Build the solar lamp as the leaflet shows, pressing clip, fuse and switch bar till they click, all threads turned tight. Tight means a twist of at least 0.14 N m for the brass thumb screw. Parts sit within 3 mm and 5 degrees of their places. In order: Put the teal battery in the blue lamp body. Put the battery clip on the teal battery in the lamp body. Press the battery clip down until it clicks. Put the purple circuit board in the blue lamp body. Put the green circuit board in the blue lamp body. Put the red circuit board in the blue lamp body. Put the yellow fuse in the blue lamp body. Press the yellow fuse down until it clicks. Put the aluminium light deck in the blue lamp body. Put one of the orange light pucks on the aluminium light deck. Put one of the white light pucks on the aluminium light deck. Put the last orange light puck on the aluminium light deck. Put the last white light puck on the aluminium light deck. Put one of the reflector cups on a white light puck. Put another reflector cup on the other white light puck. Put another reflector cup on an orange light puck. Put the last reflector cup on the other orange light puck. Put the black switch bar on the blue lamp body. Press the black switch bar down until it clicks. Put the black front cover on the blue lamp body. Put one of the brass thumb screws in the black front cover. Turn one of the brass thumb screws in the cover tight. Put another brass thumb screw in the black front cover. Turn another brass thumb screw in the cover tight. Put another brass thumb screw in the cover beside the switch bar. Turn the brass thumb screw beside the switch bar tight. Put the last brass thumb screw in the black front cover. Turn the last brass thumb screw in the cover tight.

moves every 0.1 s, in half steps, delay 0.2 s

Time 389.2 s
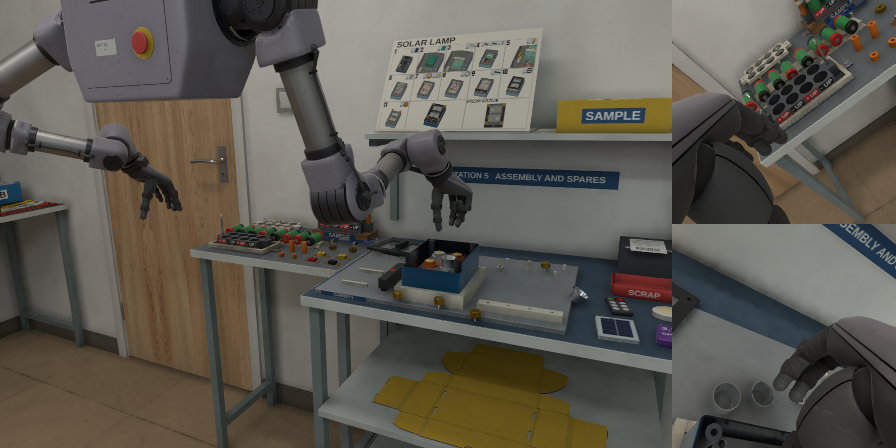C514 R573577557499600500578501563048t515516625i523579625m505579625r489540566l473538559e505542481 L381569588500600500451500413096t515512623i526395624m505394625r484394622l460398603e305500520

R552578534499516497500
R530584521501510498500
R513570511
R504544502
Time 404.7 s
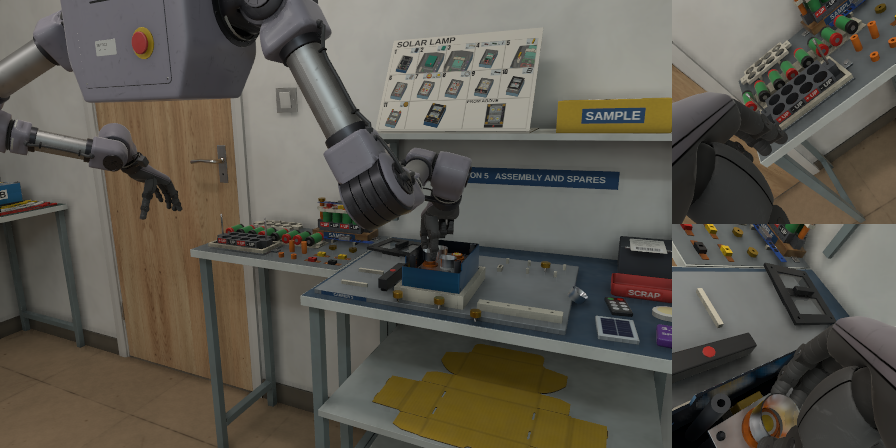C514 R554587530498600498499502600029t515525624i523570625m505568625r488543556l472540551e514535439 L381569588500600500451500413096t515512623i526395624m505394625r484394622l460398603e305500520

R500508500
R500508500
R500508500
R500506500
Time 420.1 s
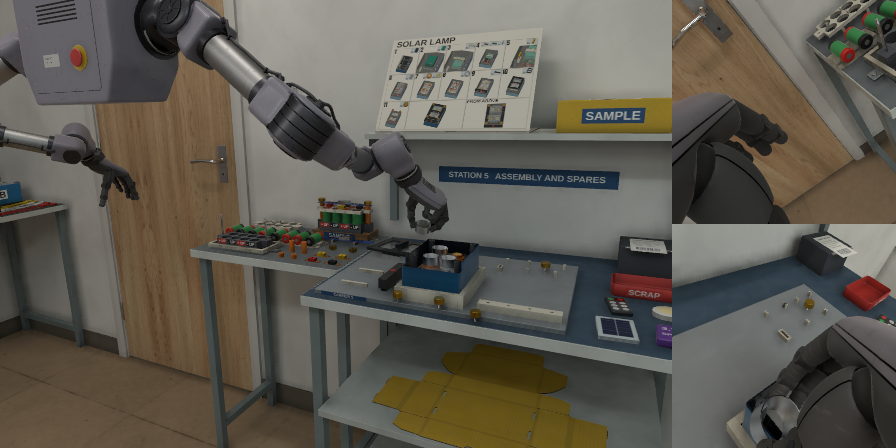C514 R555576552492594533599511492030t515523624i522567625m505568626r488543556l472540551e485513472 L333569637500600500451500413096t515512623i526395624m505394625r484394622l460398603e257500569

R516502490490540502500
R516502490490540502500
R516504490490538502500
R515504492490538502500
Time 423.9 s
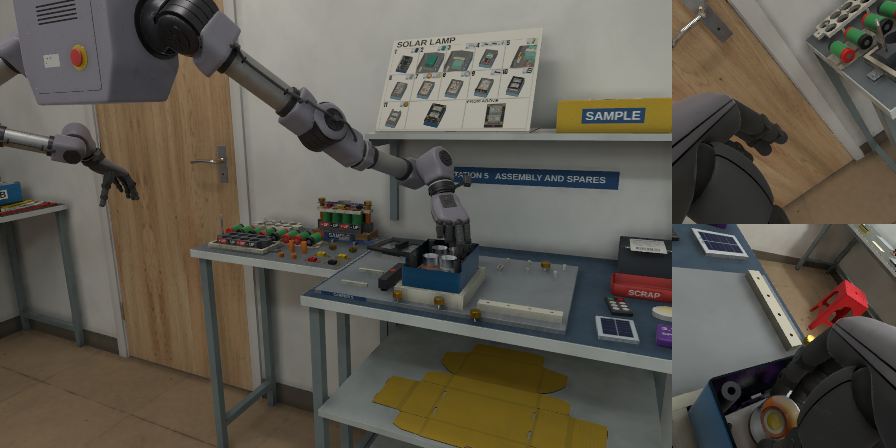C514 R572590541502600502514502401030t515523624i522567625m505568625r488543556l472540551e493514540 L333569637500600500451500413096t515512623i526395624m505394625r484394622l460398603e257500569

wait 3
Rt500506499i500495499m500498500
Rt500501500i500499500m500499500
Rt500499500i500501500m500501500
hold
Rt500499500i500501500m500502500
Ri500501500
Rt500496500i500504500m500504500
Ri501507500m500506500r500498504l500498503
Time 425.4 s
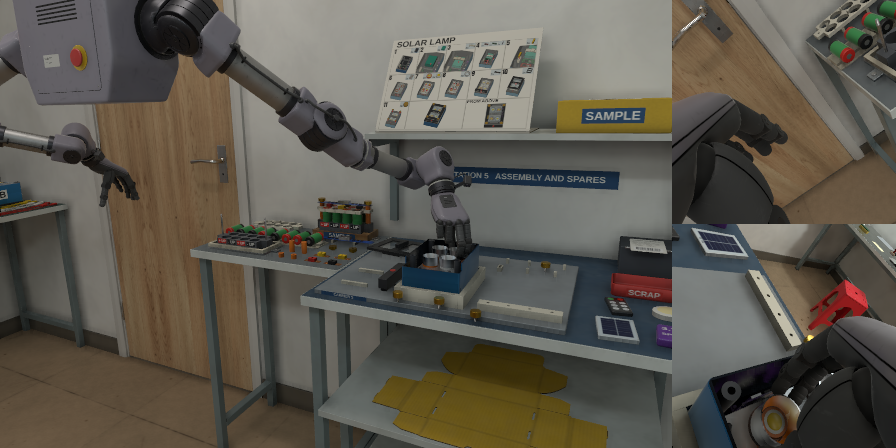C514 R572590541502600502514502401043t514517624i523575626m505575626r489540560l473539554e493514540 L333569637500600500451500413096t515512623i526395624m505394625r484394622l460398603e257500569

Rl500499504
hold
Rr500500501
hold
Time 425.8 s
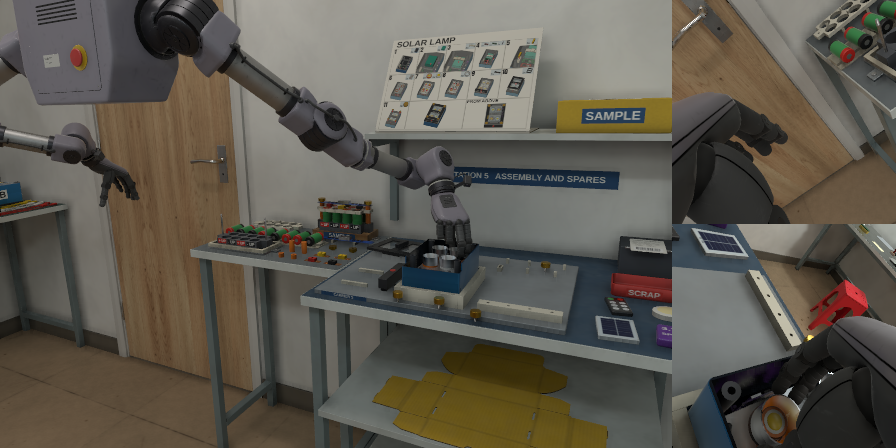C514 R572590541502600502514502401042t515518624i523575626m505576626r489540566l473538559e493514540 L333569637500600500451500413096t515512623i526395624m505394625r484394622l460398603e257500569

hold
R498474499500496500500m500499500
R498452499500488500500
R493458496500476500500
R487478498499468502500
R484494501499462502500
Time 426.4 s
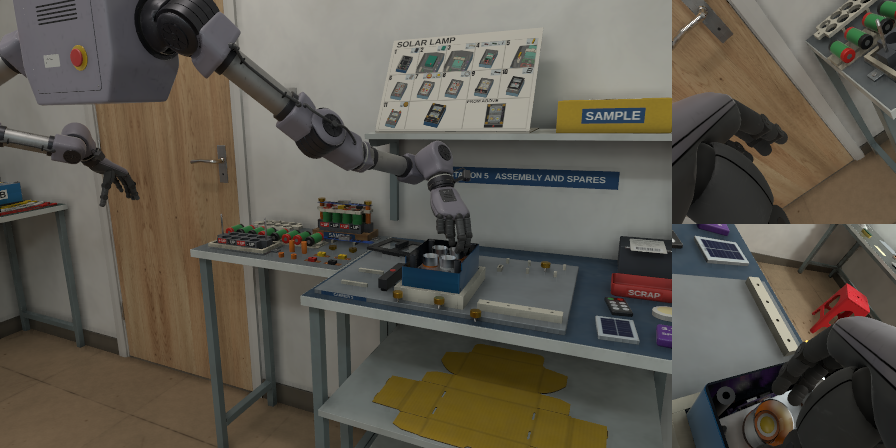C514 R572584541503600502519502402042t515518624i523575626m505575626r489540566l473538559e491521531 L333569637500600500451500413096t515512623i526395624m505394625r484394622l460398603e256500570

R486498502500460500500
R488500501500460500500
R488498501500460500500
R487500500500460500500
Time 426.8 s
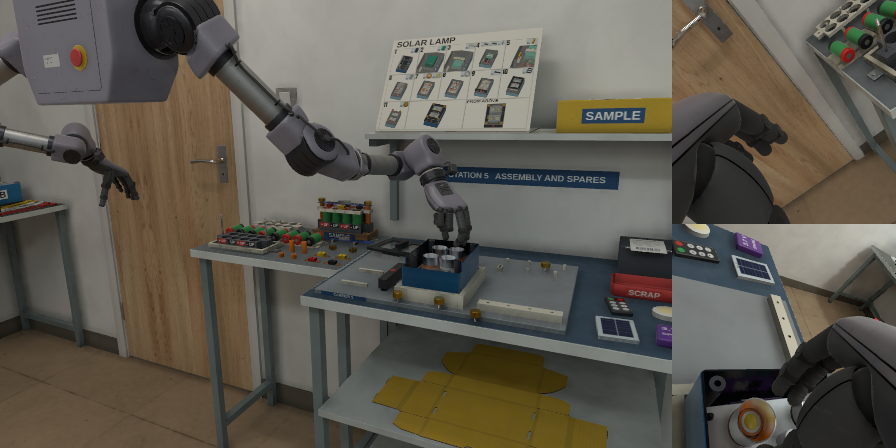C514 R569582541502600502545501411041t515518624i523575626m505575626r489540566l473538559e486527519 L333569637500600500451500413096t515512623i526395624m505394625r484394622l460398603e257500570

R487500500500460500500
R487500500502460501500
R488498501502460501500
R488498501500462500500
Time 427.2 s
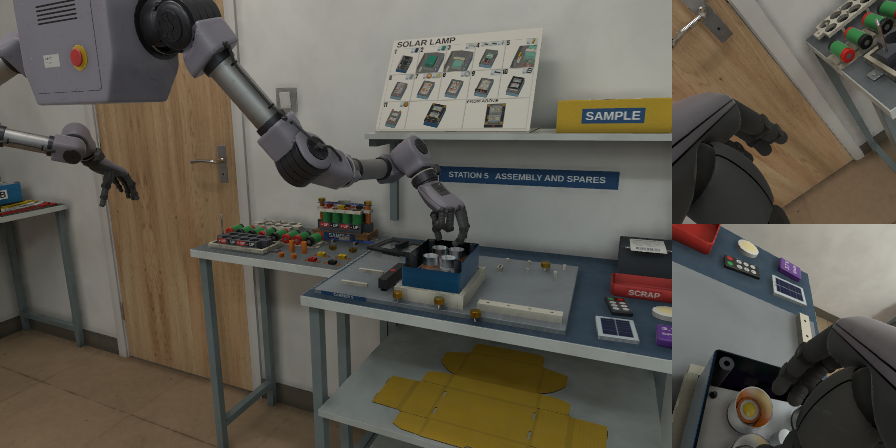C514 R566582541501600502568501427041t515518624i523575626m505575626r489540566l473538559e483530507 L333569637500600500451500413096t515512623i526395624m505394625r484394622l460398603e256500570

R488498501500462500500
R486500502500460500500
R487500500500460500500
R487498500500460500500
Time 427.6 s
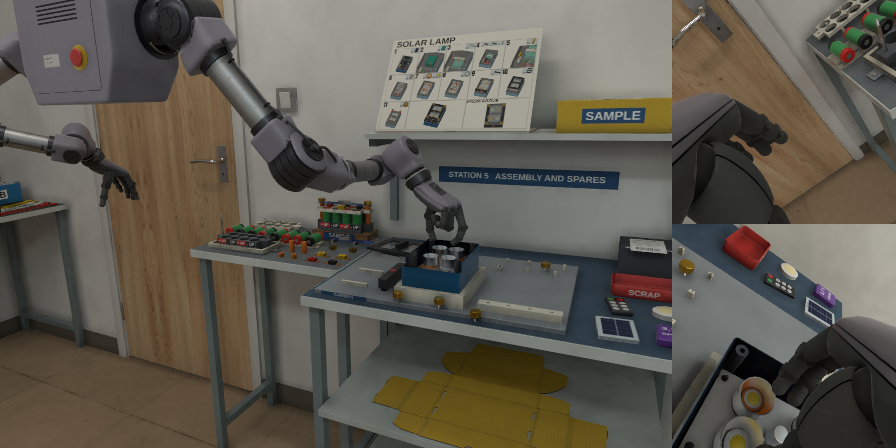C514 R564582542500600502586501448041t515518624i523575626m505575626r489540566l473538559e481529496 L333569637500600500451500413096t515512623i526395624m505394625r484394622l460398603e257500570

R488498501500462500500
R488498501500462500500
R487500500502460501500
R487500500502460501500
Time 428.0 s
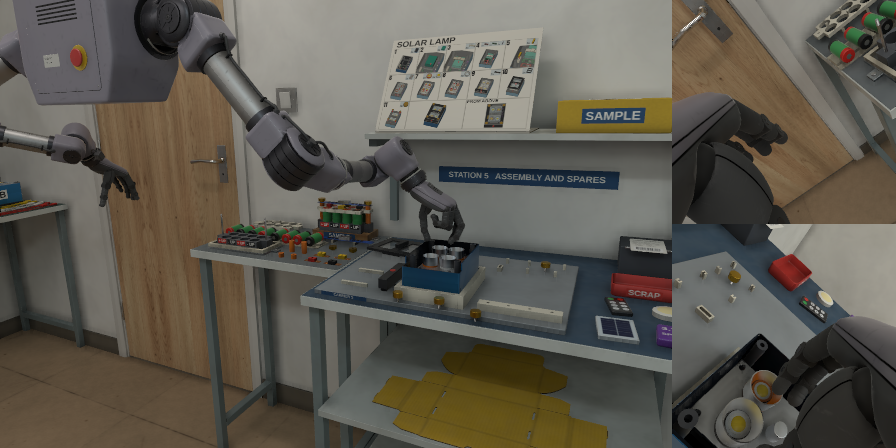C514 R561581542500600501597501474041t515518624i523575626m505575626r489540566l473538559e480526486 L333569637500600500451500413096t515512623i526395624m505394625r484394622l460398603e257500570

R488498501500462500500
R488498501500460500500
R488500501500460500500
R487500500500460500500
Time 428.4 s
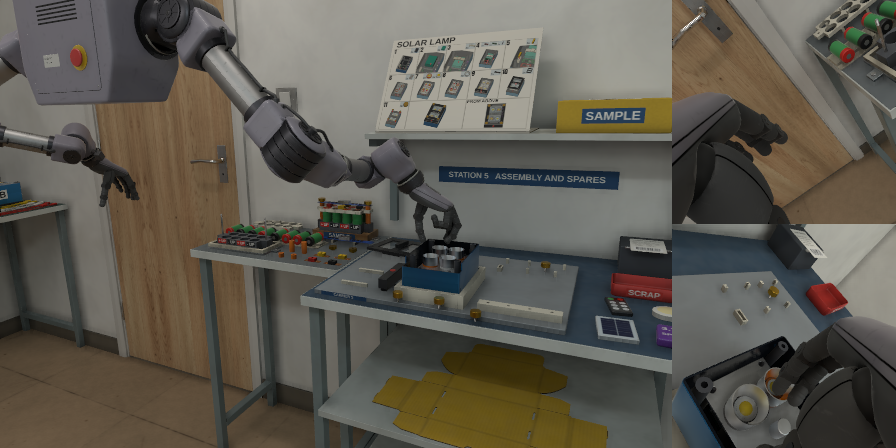C514 R558581542499600501600501502041t515518624i523575626m505575626r489540566l473538559e482519476 L333569637500600500451500413096t515512623i526395624m505394625r484394622l460398603e256500570

R486500502500462500500
R486500502500462500500
R488500501502462501500
R488500501502460501500
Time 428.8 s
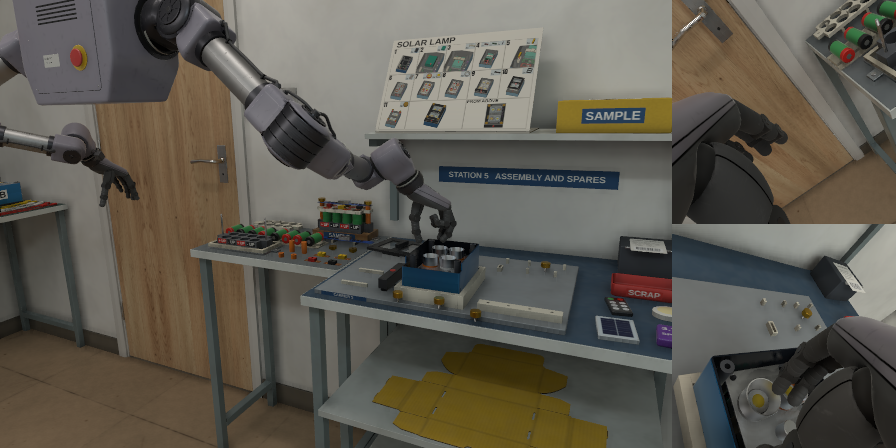C514 R555581542499600500595501530041t515518624i523575626m505575626r489540566l473538559e484512470 L333569637500600500451500413096t515512623i526395624m505394625r484394622l460398603e256500570

R488500501500460500500
R487500500500460500500
R487500500500462500500
R488500501500462500500
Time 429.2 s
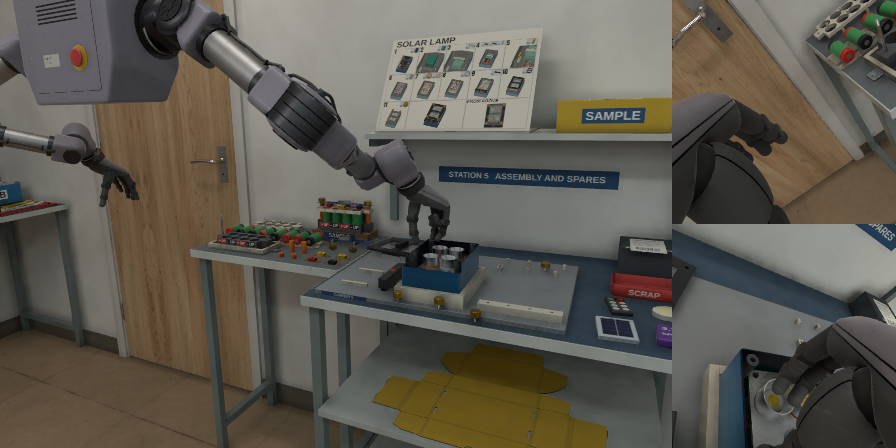C514 R553581542499600500583501556041t515518624i523575626m505575626r489540566l473538559e488504466 L333569637500600500451500413096t515512623i526395624m505394625r484394622l460398603e257500570

R488500501500460500500
R488500501500460500500
R487498500500460500500
R486498502500460500500
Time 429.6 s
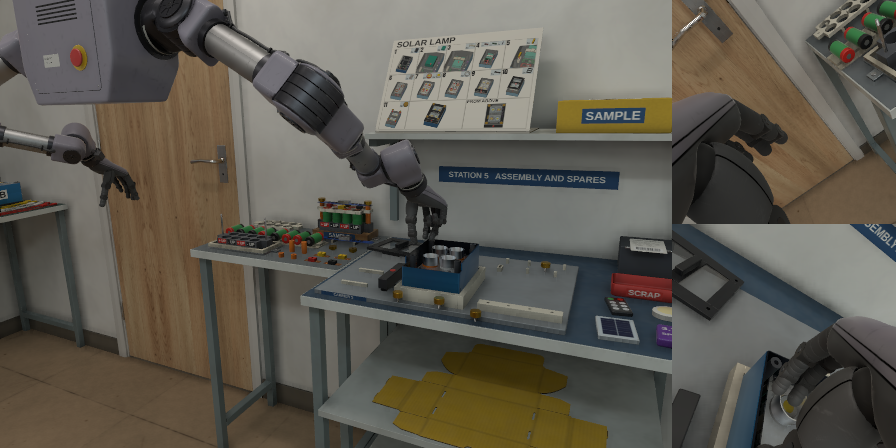C514 R550581543499600500564500577041t515518624i523575626m505575626r489540566l473538559e491497464 L333569637500600500451500413096t515512623i526395624m505394625r484394622l460398603e257500569

R486500502500460500500
R488500501499460502500
R488500501499462502500
R488498501500462500500
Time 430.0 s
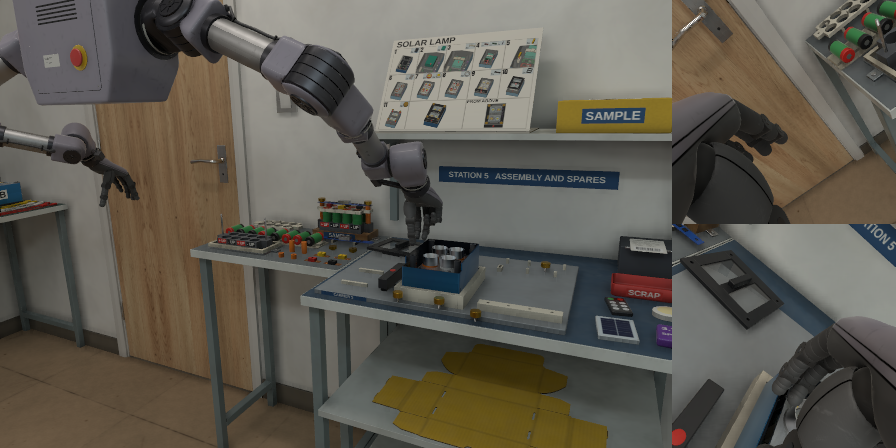C514 R547581543500600500540500591041t515518624i523575626m505575626r489540566l473538559e496491466 L333569637500600500451500413096t515512623i526395624m505394625r484394622l460398603e257500569

R485500499500460500500
R485500499500460500500
R486500502500460500500
R485500504500460500500
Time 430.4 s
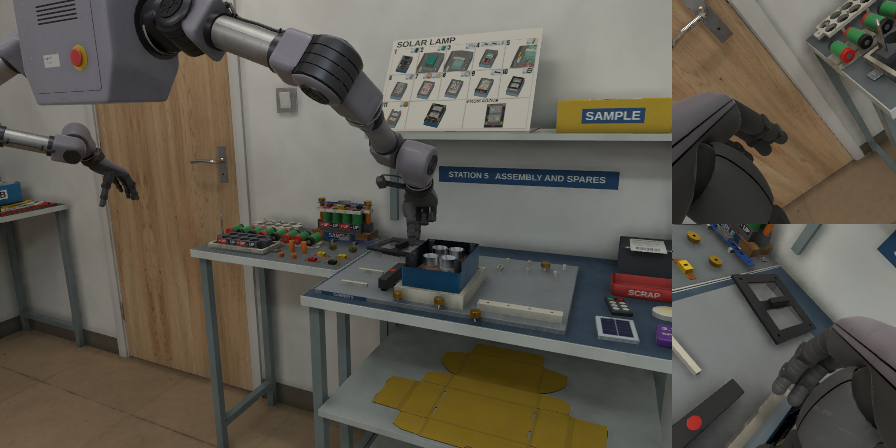C514 R545581543500600500514500599041t515518624i523575626m505575626r489540566l473538559e499488468 L333569637500600500451500413096t515512623i526395624m505394625r484394622l460398603e257500569

R486500502499460502500
R488498501499460502500
R488500501500460500500
R487500500500458500500
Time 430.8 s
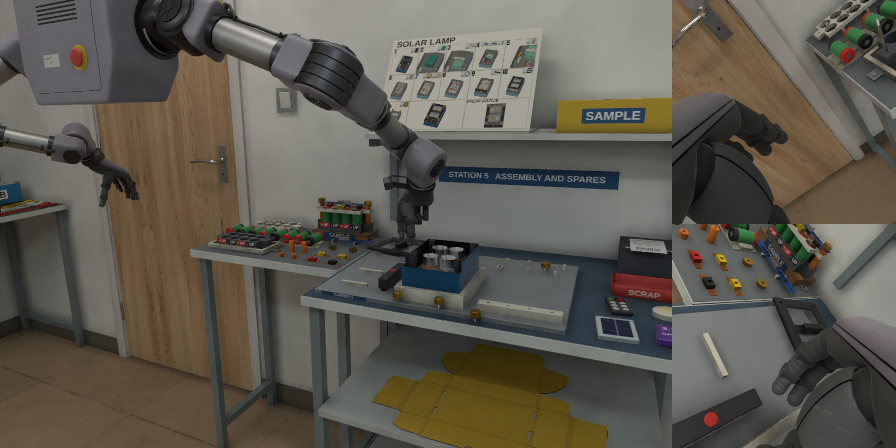C514 R542581543500600499486501599041t515518624i523575626m505575626r489540566l473538559e498493471 L333569637500600500451500413096t515512623i526395624m505394625r484394622l460398603e257500569

R487500500500460500500
R487500500500460500500
R488502501500462500500
R486506502500460500500
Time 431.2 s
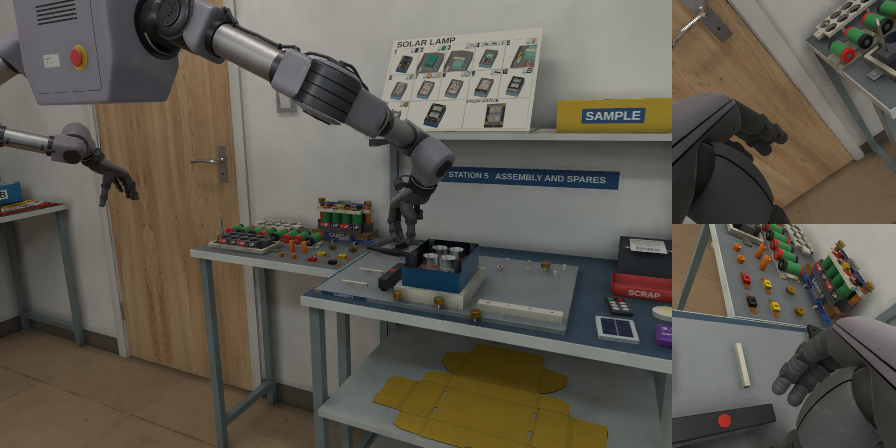C514 R539581543500600500458500591041t515518624i523575626m505575626r489540566l473538559e498499475 L333569637500600500451500413096t515512623i526395624m505394625r484394622l460398603e257500569

R486508502500460500500
R487514500500460500500
R488520501500462500500
R488526503500462500500
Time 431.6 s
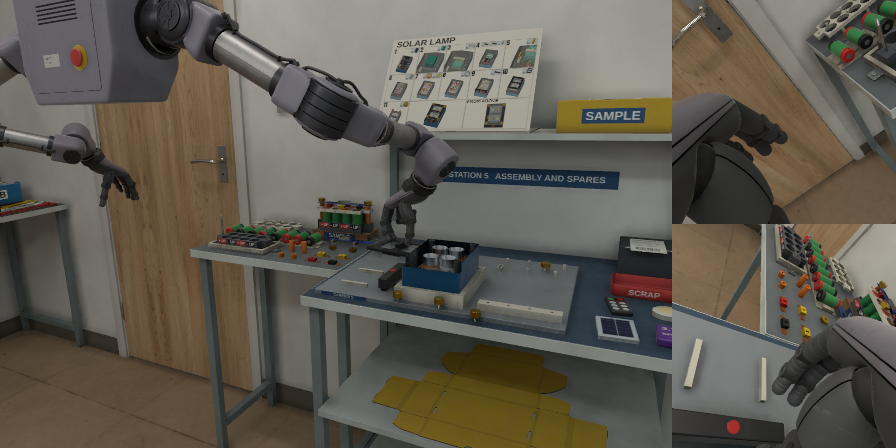C514 R537582544500600500434500576041t515518624i523575626m505575626r489540566l473538559e496507481 L333569637500600500451500413096t515512623i526395624m505394625r484394622l460398603e257500569

R488532503498462499500
R491546500498470499500
R494556499497480501500
R496542500499490502500
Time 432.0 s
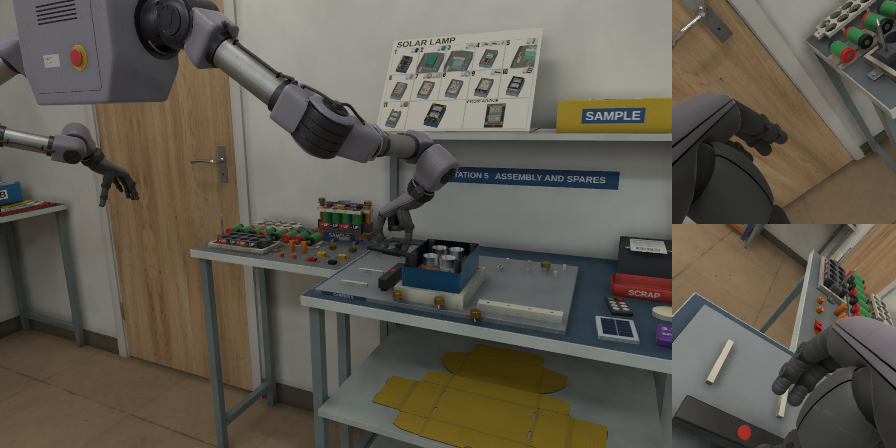C514 R534588544500600501417500555041t515518624i523575626m505575626r489540566l473538559e493516491 L333569637500600500451500413096t515512623i526395624m505394625r484394622l460398603e257500569

R499516502500496500500
hold
hold
R501522498498500499500
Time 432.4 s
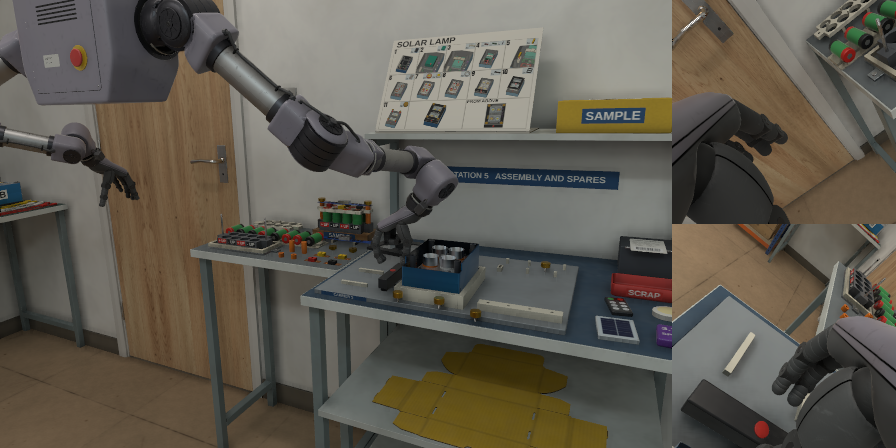C514 R534595544500600501413499549041t515518624i523575626m505575626r489540566l473538559e492519497 L333569637500600500451500413096t515512623i526395624m505394625r484394622l460398603e257500569

R501542498498498499500
R497546501
R499534502
R500518500498500499500
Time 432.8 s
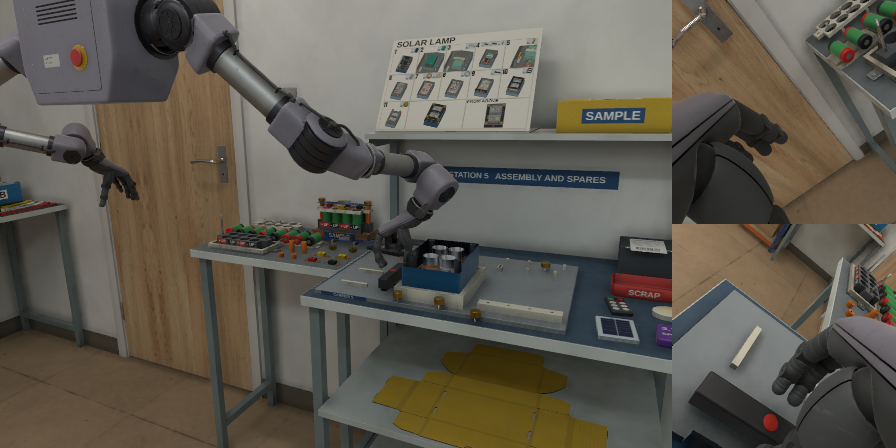C514 R534600544500600500413500549041t515519624i523575626m505575626r489540566l473538559e491522503 L333569637500600500451500413096t515512623i526395624m505394625r484394622l460398603e257500569

hold
hold
hold
hold
